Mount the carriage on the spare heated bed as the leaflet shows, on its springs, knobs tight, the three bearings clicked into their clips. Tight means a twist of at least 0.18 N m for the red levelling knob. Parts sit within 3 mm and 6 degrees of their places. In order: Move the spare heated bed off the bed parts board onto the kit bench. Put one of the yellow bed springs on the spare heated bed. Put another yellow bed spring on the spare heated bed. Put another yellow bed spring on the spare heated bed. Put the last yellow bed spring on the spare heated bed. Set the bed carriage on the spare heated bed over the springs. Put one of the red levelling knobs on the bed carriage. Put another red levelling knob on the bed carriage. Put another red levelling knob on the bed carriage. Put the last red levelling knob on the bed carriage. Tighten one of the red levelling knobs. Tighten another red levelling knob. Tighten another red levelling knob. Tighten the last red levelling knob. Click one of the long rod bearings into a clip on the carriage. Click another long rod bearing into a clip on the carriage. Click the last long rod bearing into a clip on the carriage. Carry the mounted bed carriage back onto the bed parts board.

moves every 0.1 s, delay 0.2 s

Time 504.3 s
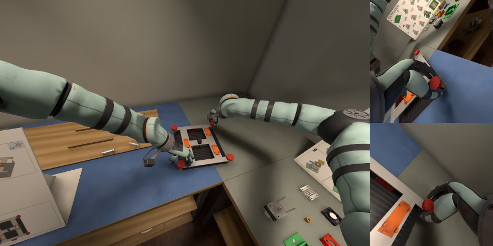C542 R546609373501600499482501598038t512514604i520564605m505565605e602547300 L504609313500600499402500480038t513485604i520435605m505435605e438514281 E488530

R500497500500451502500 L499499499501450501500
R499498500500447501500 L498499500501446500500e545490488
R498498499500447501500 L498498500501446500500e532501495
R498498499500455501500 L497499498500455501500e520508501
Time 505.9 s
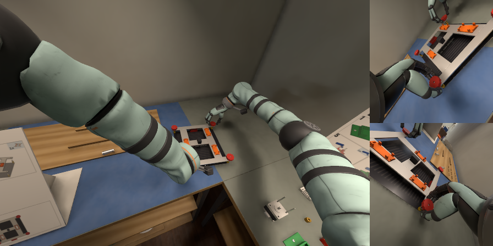C542 R547608374500600501400500494029t513519605i520560606m505560606e587561307 L504608312500600500509500400029t513481604i520439605m505440606e461507275 E488530

R500498498500521500500t501515496i499492498m500493498 L499499498500521500500t500490498i499504499m500506498
R500498498500535500500i499491498m500492498 L499498499500535500500
R499498498500548500500 L499499499500546500500t500490497i499507498m500507498e457509507
R499498498500552500500 L498499499500551499500t500488497m500507498
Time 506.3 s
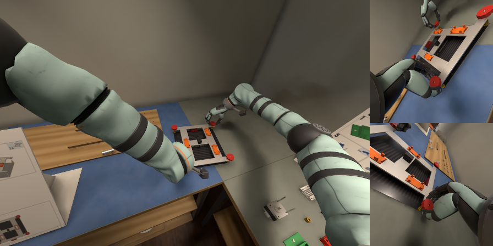C542 R546609373500600500401500513025t512522604i520559605m505560605e593562304 L504608312500600500490500401026t513479604i520440605m505441605e455508277 E488530

R499498498501553500500 L498499499500553499500t500487497i499508499m500508498
R499498498501553500500 L499498499500553499500
R499498498501553501500 L499498499500553499500t500487496e513498500
R499498499501553501500t503514496i499493498 L499498499500553500500t500486496
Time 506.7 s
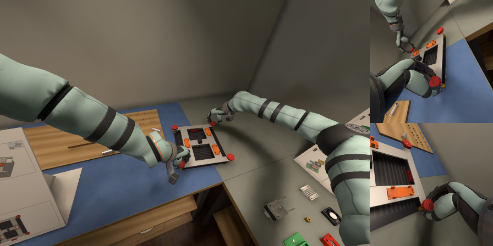C542 R547609373501600500437501578024t512522604i520557605m506559605e605554298 L504609313500600500425500434024t514478604i520441605m505441605e440510279 E488530

R499498500501553500500 L498498499500552501500e514516509
R499498500500553499500 L498499499500552500500t499488497i500506498m500506498
R498497499500553499500e459497521 L498499499499553500500t499489497i500505498
R498497499500554499500 L499499499500553501500
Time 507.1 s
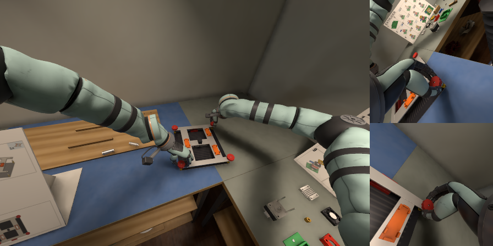C542 R546609373499600500512500599024t512521604i520557605m506559605e600550302 L504608313500600501400500508024t513478604i520442606m505442605e445512280 E488530

R498498499500552498500t504515496i499494499e449495518 L500498499500550501500i499505499e524533509
R499497499500544498500 L500498498500542500500t501487497i499506499m500507498e517532509
R498496499500534499500 L500499498500533500500t501486497e512528506
R498497498500519499500 L500499498500519501500t501486496m500508497
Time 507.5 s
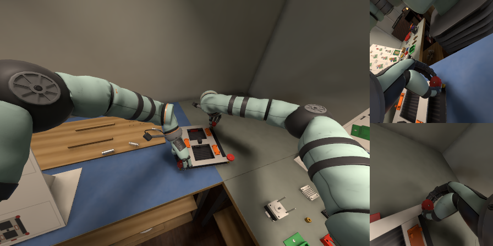C542 R546609373499600500580501560024t512521604i520557605m506558605e582548309 L504608313500600500436500577024t512479604i520442605m505442605e454524285 E488530

L500498498
R500497498500501499500 Lt501487497m500507498
hold
Rt502512498i499495499m499495499 Lt500491498i499504499m500504499
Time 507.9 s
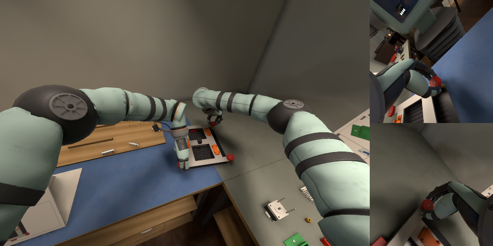C542 R546609373500600501595500532024t513521604i520557605m506558605e573548311 L504608313500600500463500593024t513479604i520442605m505442605e457531286 E488530

R499497498500499500500t500504500i500498500m500498500 L499498498500498500500t500497499i500501499m500502499e496506502
R499498498500494500500t500499500i500501500m500501500 L499499498500493500500t500501500i500499500m500499500e489507503
R500498498500474500500t500499500i500501500 L499499498501475500500t500501500i500499500m500499500
R500498498500454500500t500498499i500502499m500502499 L499498498501455499500t500501500i500498500m500498500
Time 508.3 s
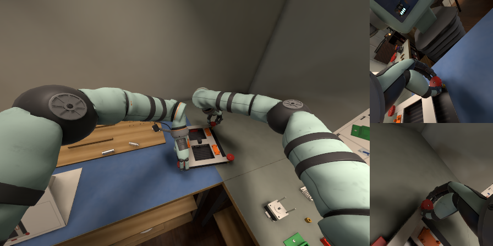C542 R546608374500600501595500532025t513521605i520558605m505559605e573548311 L504608313500600500462500592025t513479604i520442605m505442605e456531286 E488530

R500498498500445500500t500498500i500502500m500503500 L499498498500445499500t501502500i500497500m500498500
R500498499500444500500t500495500i500505500m500505500e543504483 L499497499500443499500t500505500i500495500m500495500
R500498499500443501500t499496500 L499497499500443499500
R500498498500443501500t499497500 L499498498500443499500
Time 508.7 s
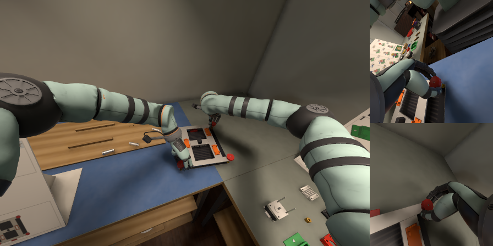C542 R546609373500600500561500579030t514518604i521560605m505561605e589549307 L504609313499600501417499557029t512481604i520440605m505439605e442526285 E488530

R500498498500445501500t499498500 L499498498500445499500
R500498499500447501500 L499498499500447499500
R500498500500448501500 L499499500500448500500
R500498500500449501500 L498499500501448501500
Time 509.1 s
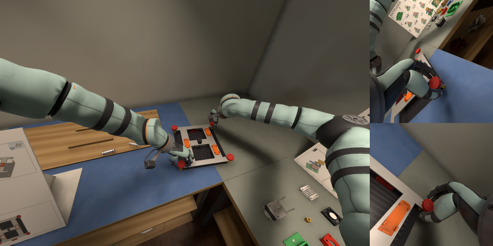C542 R546609373501600499481501598037t513514604i521564605m505565605e603550300 L504609313500600500403500475038t512486604i520436605m505435606e439513280 E488530

R500498500500448501500 L498498500501447501500e548485486
R500498500500445501500 L499498500501445500500e540496491
R498498499500450502500 L498499499501449501500e528504497
R497498498500458502500 L497499497500460501500e516508502
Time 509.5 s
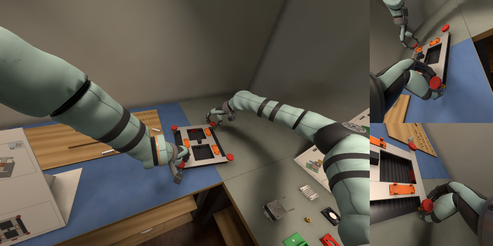C542 R546609374502600500417502556038t513514604i521564605m505565605e602556300 L504608313501600499450500414038t512486604i520436605m505435606e456503274 E488530

R498498498500473500500 L498499497500478501500
R498497498500489499500
R499497497
R500497497500500500500
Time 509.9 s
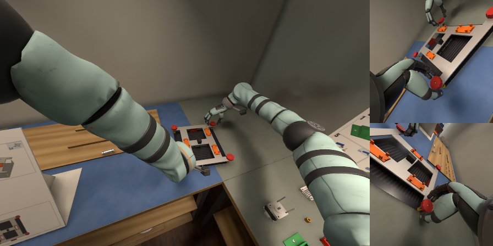C542 R546609374499600501400499497038t513514604i521564605m505565605e588561306 L504608313501600500506500400038t512486604i520436605m505435606e464504273 E488530

hold
hold
hold
hold
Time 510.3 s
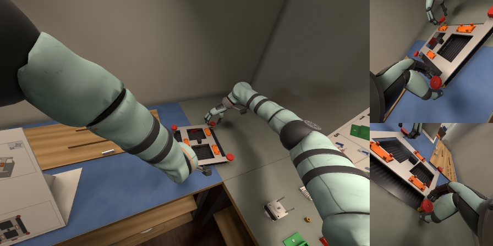C542 R546608374499600500400499495038t513514604i521564605m505565605e587561307 L504608313500600500506500400038t512486604i520436605m505435606e464504273 E488530

L499499499
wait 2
Rt500501500i499499500 Lt500499500m500501500
R500499498t500505500i499495500m500495500 Lt500494500i500505500m500506500e495504504
R501500498500501499500 L500499498e492506506
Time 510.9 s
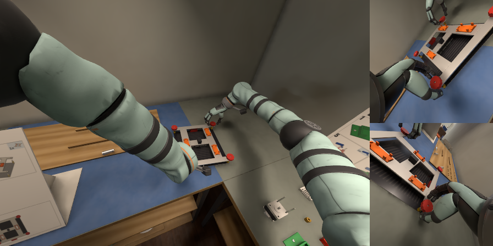C542 R546608374500600500400500495038t513514604i521564605m505565605e587561307 L504609313500600500506500400038t512486604i520436605m505435606e464504273 E488530

Rt500505500i500495500 L500499498500501500500m500506500e492506506
R500498498500502500500t500504500i500496500m500495500 L500498498500502500500t500496500i500504500m500504500e492506506
R500498498500503500500t500499500i500499500m500500501 L500498498500503500500t501496499i499501500m500502499e492505505
R500498498500505500500t500504499i500497499m500498499 L499499499500505500500t501491498i499503499m500504498
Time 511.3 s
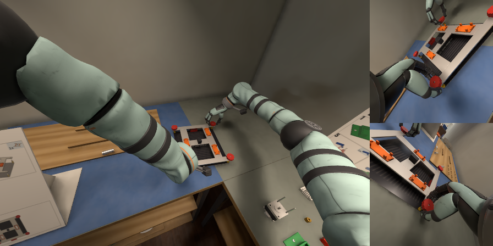C542 R546609374500600500400500496029t513519604i520560605m505560605e587561307 L504609313500600500505500400028t512481604i520440605m505441606e462506274 E488530

R500498498500512500500t501510498i499495499m500496498 L499499499501512500500t501490498i499504499m500505498
R500498499500521500500t501515496i499492498m500493497 L499498499501521500500t501490498
R499498499501535500500 L499498499500535500500t500489497i500506499m500506498
R499498498501547500500t502514496i499491498m499492498 L499499499499547500500e458509507
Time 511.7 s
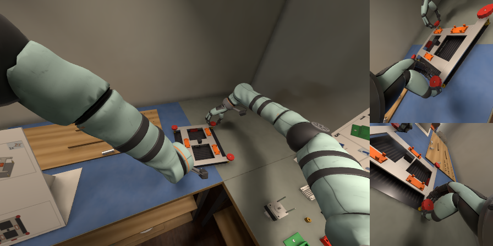C542 R547609374501600500401501511026t512521604i520559605m505559605e591561305 L504609313500600500491500400025t513479604i520441605m505442605e458507276 E488530

R499498498500551500500 L498499498500552499500t500487497i499508499m500507498
R499498498500551501500 L498498498500552499500t500486496i499508498m500508497
R499498498501551501500m500493498 L499498499500552499500i499509498
R499498498501550500500e492485505 L499498499500551500500
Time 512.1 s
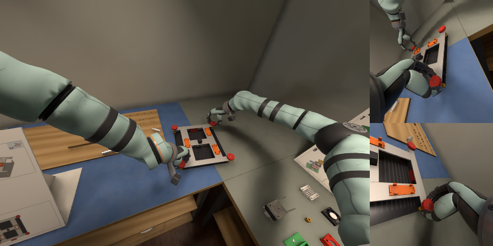C542 R547609374501600499431502572024t513521604i520558605m505558605e604555299 L504609313500600500429500430024t513478604i520440605m506442605e442510279 E488530

R499498498501550500500 L499498499500551500500e510510506
R498498499501552500500 L499498499499552500500
R498497500500553500500 L498499499499553501500
R498497499500552499500e460497520 L498499499500553500500
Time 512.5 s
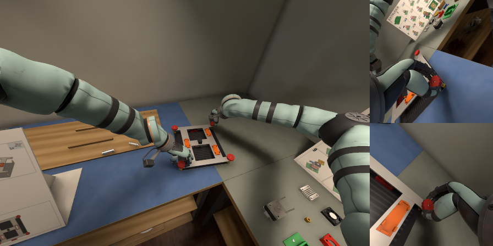C542 R546609373499600500500500600024t512521604i520558605m505558605e602548300 L504608313500600501400500501024t513478604i520441605m506442605e443511280 E488530

R498497499500552498500 L498499498500552500500
R498497499500551498500 L499498497500551500500e524533510
R499497499500545499500t503516496m500495498 L500498498500544501500e519533508
R499497498500535499500 L500499498500534501500e516529506
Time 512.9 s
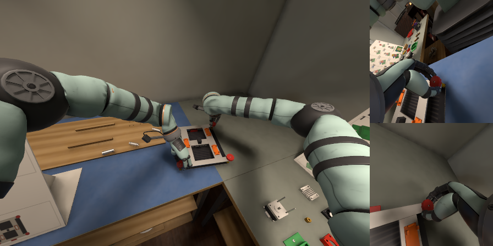C542 R546609374499600500571501570025t512520604i520557605m505557605e588547307 L504609313501600501432500573024t512479604i520442605m506442605e451522284 E488530

R498497498500520499500 L499498497500520501500
R498497498499507499500
R499497498
hold
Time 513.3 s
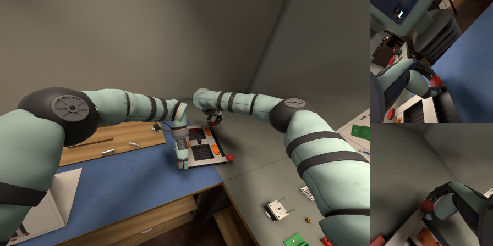C542 R546609374500600501594500534025t512520604i520557605m505558605e574547311 L504609313500600500468500595024t512479604i520442605m506443605e457532286 E488530

R499497498500500500500t502513497i499495499m500495499 Lt501487497i499505499m499506499
R499497498500499500500t501505499i500498499m500498499 L499498498500499500500t501495499i500502499m500502499
R500497498500495500500t500499500i500501500m500501500 L499498498500495500500t500501500i500499500m500499500
R500498498500477500500i500501500 L499498498500476499500t500501500i500499500
R500498498500457500500t500498500i500501500m500502500 L499498498500456499500t500501500i500498500m500498500
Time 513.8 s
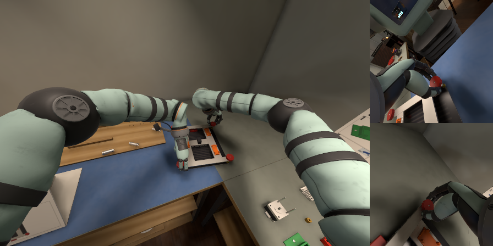C542 R546609374500600500594500535025t512520604i520558605m505558605e573547311 L504609313500600500467500595025t512479604i520442605m505442605e458532286 E488530

R499498498500447500500t500498500i500502500m500503500 L499498498500446500500t501502500i500497500m500498500
R499498498500445501500t500495500i500506500m500505500e544505483 L500498498500444500500t501505500i500495500m500495500
R500498498500445501500 L500498498500443499500
R501498498500444501500t500497500m500503500 L499498498500443499500
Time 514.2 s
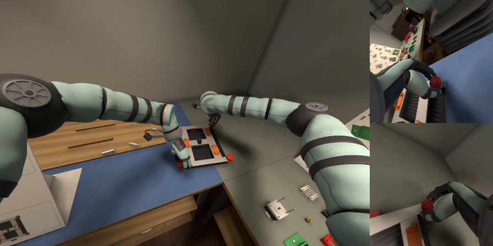C542 R546609374500600500562500578030t512518604i520559605m505560605e588548307 L504609313499600500422499563029t512482604i521440605m506440605e445526285 E488530

R500499498500445501500 L499498498500445499500
R500499499500446501500 L499498499501446499500m500499500
R501498500500448501500 L499498499501446500500
R500498500500450501500 L498499499500448500500
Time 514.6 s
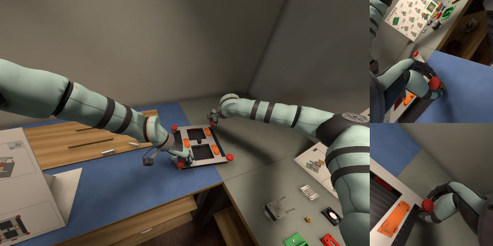C542 R546609373501600499484501599038t512514604i520564605m505564605e603549300 L504609313500600499401500483037t512486604i520436605m506436605e439514281 E488530

R500498500500448501500 L498499499500447500500
R499498500500446502500 L499498500501445500500e548488487
R498498499500451502500 L499498499501450501500e536499493
R498498498500460501500 L498499497501459501500e521507500
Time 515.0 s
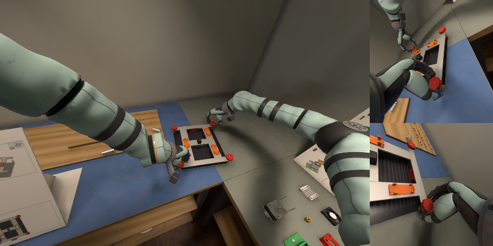C542 R546609374502600500419502558039t512514604i520565605m505565605e603555300 L504609313501600499444500417038t512486604i520436605m506435605e453504275 E488530

R497498498500474500500 L498500497500473501500e511508503
R497498498500489500500 L499499498500488501500
R499498497
hold
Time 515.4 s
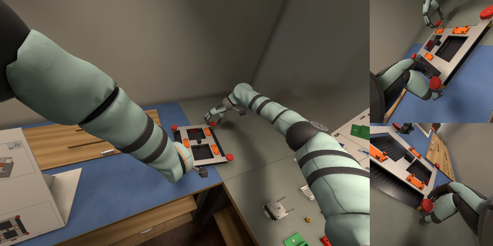C542 R546609374500600500400500502039t512514604i520565605m505565605e589560306 L504609313501600500501500400038t512486604i521436605m506435605e463504273 E488530

hold
hold
R499498499
R499498499
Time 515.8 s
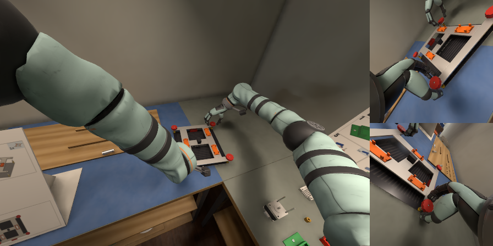C542 R546609374500600500400500500039t512514604i520565605m505565605e589561306 L504609313500600500504500400038t512486604i520436605m506435605e464504273 E488530

R499498499
hold
hold
R500498497t500503500i500497500m500497500 L499499498t500497500i499503500m500503500
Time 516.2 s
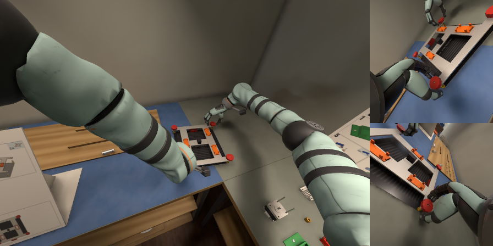C542 R546609374500600500400500500039t512514604i520565605m505565605e588561306 L504609313500600500504500400038t512486604i520436605m506435605e464504273 E488530

R500497497t500505500i500495500m500495500 L499499498500501500500t500495500i499504500m500505500
R500497497500501500500 Li500504500
R500498498500502500500t500504500i500495500m500495500 L499499499500502500500t500496500i500504500m500505500
R500498498500503500500t500504500i500496500m500496500 L499499499500503500500t500496500i500504500m500504500
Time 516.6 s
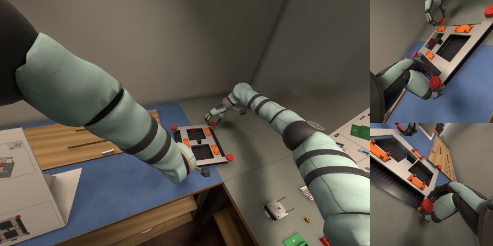C542 R546609374500600500400500500032t512517604i520561605m505561605e589561306 L504609313500600500503500400032t512483604i520439605m506438605e464504273 E488530

R500498498500505500500i500499500 L499499498500505500500m499500500
R500498498500512500500i500498500m500499500 L499498498500512500500t501497499i500501500m500502499
R499498498500521500500t501508499i499495499m500496499 L499498498500521500500t501491498i499504499m500505498
R499498498500534499500t502514496i499492498m500493497e527490487 L499499499500534500500t501486496i499507498m500508497
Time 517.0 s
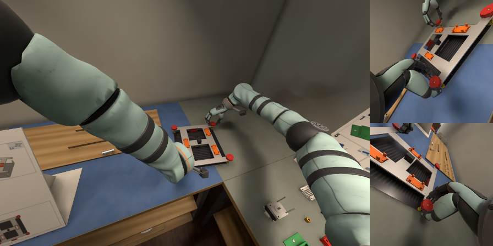C542 R546609374500600500400500508027t512519604i520559606m505559605e591560305 L504609313500600500496500400027t513480604i520441605m505440605e462505274 E488530

R500498498500545499500t503515496 L499499499500546499500
R500498498501550500500t503516496i499490498m500491497 L499498499500551499500t500486497i499508499m500508498
R499498498501550501500 L498498499500552499500
R498498498501550501500 L499498499500552500500
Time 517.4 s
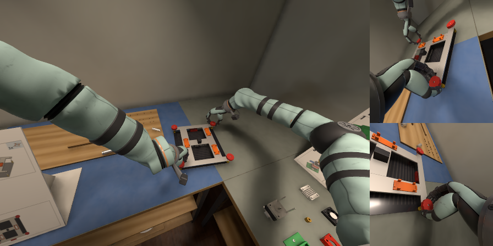C542 R546608373502600499420502560024t512521604i520558605m506558605e602555300 L504609313500600500443500418024t514479604i520442605m505441605e447507277 E488530

R498498498501550500500t502515496i499492498m499492498 L499498499500551500500t500486496i500508498
R498498499501550500500t503513497i499493498m499493498 L499498499500551499500e502516509
R498498499501551500500t503511497i499494498m499494498 L498499500500552500500t499487497i500505498m499506498
R498498499501551500500t503510498i499495499m500495499 L498499500500552500500t499488497
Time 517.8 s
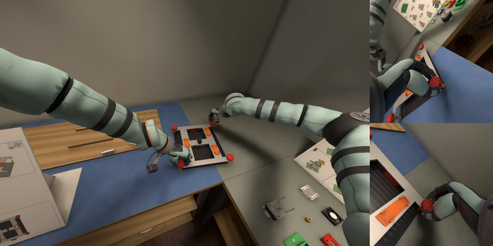C542 R546609373500600499483501598024t512521604i521557606m505557605e603547299 L504608313500600500402500483024t513479604i520443605m506442605e442510279 E488530

R498498499500551499500t503509498e461497519 L499499500500551500500t499489497
R498498500500551499500t503510498 L499499500500551500500t500488497m500506498
R498498500500549499500 L500498499500550501500t500486497i499506499m500507498
R498498499500542498500 L500498499500543501500t500486496e524528506
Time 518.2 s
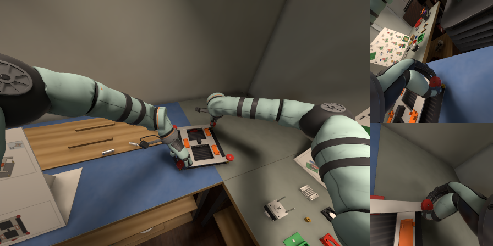C542 R546609374499600500556501583025t512520604i520557605m505557605e592546306 L503609313500600501418500558024t513479604i520442605m505442605e447520284 E488530

R498497499500532498500t503510498m500496498 L501498499499533500500i499507499e517527505
R498497499501518499500t503509498i499496499 L500499499500518500500
Lt500487496i499506498
Rm500496499 L500498498t500488497
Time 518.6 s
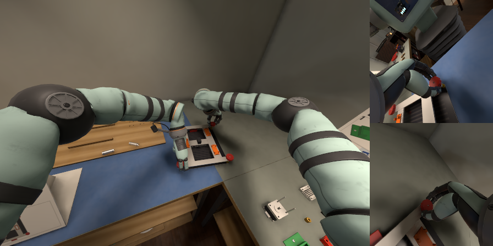C542 R546609374500600500591500541025t512520604i520557605m505557605e575545311 L503609313501600500463501593024t512479604i520442605m505441605e456530286 E488530

Rt502508499m500497499 Lt500489497
Rt502509498 Lt500487497
Rm500496499 Lt500486496
L500498498m500508497
Li499507498
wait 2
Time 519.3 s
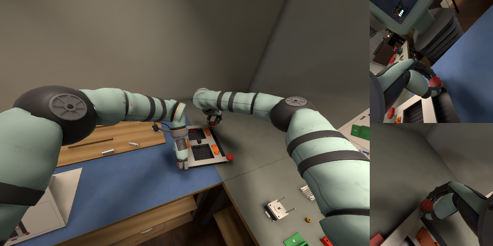C542 R546609374500600501592500539025t513520604i520558606m506557605e574545311 L504609313500600500465500594024t512479604i520442605m505442605e457531286 E488530

R499498498500499500500t501504499i500498499m500498499 L499498498500499500500t500493499i500503500m500504499
R499498498500494500500t500499500i500499500m500499500 L499498498500494500500t500499500i501500500m500500501
R499498498500476500500i500501500m500501500 L499498498500475500500t500501500i500499500m500499500
R499498498500457500500t500498500i500502500m500502500 L499498498500456500500t500501500i500498500m500498500
R500498498500448500500t500498500i500502500m500503500e542503487 L499498498500447500500t500502500i499498500m500498499
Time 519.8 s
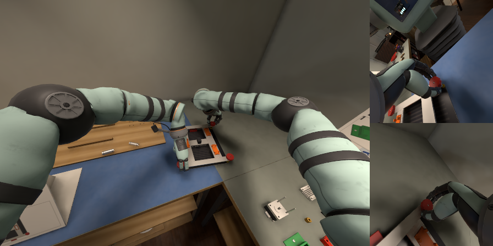C542 R545609374500600500588500547027t513519604i520559606m506558605e575545311 L504609313500600500456500590026t512480604i520442605m505441606e456531286 E488530

R500498498500446500500t500497500i500503500m500503500 L499498499500445499500t501503500i500497500m500498500
R500498498500446501500t500496500i500505500m500506500 L499498499500445499500t501505500i500495500m500496500
R500499498500446501500 L499498498500445499500i500496500
R500499499500447501500 L499498498500446499500
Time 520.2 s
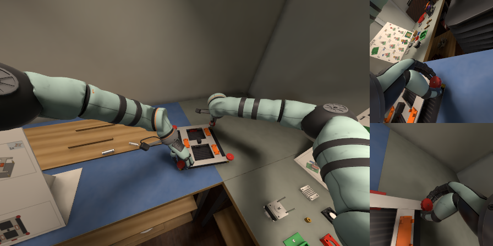C542 R546609373501600500530500595032t513517604i520562606m506561606e593546305 L504609313500600500406500533031t512482604i520439605m505438605e441522284 E488530

R501498499500449501500m500501500 L499499499500447500500
R501498500500450501500 L499499499500448500500
R500498500500451501500 L498499499501449500500
R500498500500450501500 L498499499501449500500
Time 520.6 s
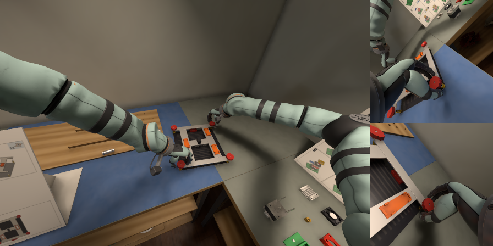C542 R546609373501600499453501588039t513514604i520565606m506565605e604548299 L504609313500600499411500454038t512486604i520436605m505435605e441510279 E488530

R499498500500448501500 L499498499501447500500
R498498499500453502500 L499498499501452501500e541494490
R498498498500462501500 L498499499501461501500e523504498
R498498498500476500500 L498499498500475501500e510506502
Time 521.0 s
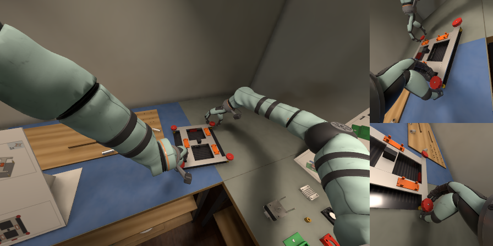C542 R546609374501600500405501532039t513514604i520565606m506565605e599557301 L504609313501600500469500405038t513486604i520436605m505435605e457503274 E488530

hold
R499498498500498499500 L499499498
hold
hold
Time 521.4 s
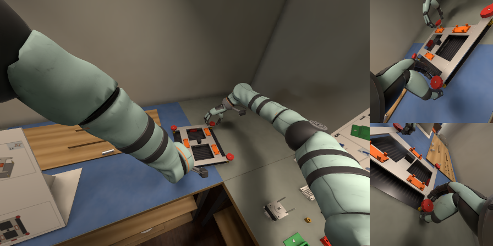C542 R546609374500600501400500503039t513514604i520565606m506565605e590560306 L504609313500600500499500400038t513486604i520436605m505435605e463504273 E488530

R499498498
hold
L499499499
hold
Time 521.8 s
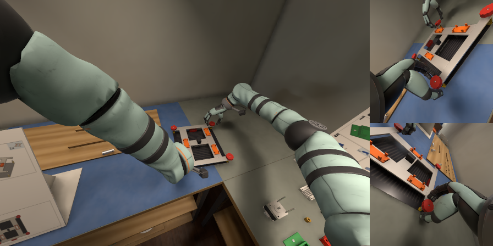C542 R545609374500600501400500503039t513514604i520565606m506565605e590560306 L503609313500600500499500400038t513486604i520436605m505435605e463504273 E488530

hold
Rt500504500i500495500m500496500 L501499499t500495500i500503500m500504500
R500498499500501500500t500505500i500494500m500495500 L502499499t500494500i500504500m500505500
Ri500494500m500495500 L501499498500501500500m500505500
R499498499500502500500t500504500i500495500m500494500 L500498498500502500500t500496500i500504500m500505500
R499498498500503500500t500504500i500499500 L499498499500503500500t500497500i500504500
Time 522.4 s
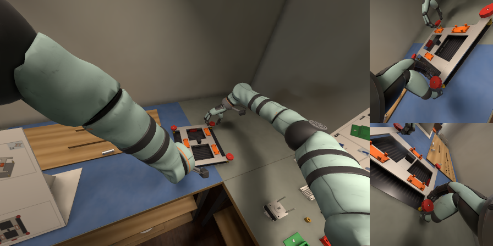C542 R546609374500600500400500503033t513516604i520562606m506562606e590560306 L504609313500600500499500400032t513483604i520438605m505438606e463504273 E488530

R500498498500505500500t500499500i499498499m500499499 L499499499500505500500t500501500i500499500m500501499
R500498498500512500500t500505499i499495499m500497498 L499499499500512500500t500494499i500501500m500503499
R500498498500521500500t501511497i499492498m499494497 L499498499500521500500t501488497i500504499m500506498
R500498498500534500500t501514496i499491498m499492497e525488489 L499498499500534499500t501484496i500507499m500508498
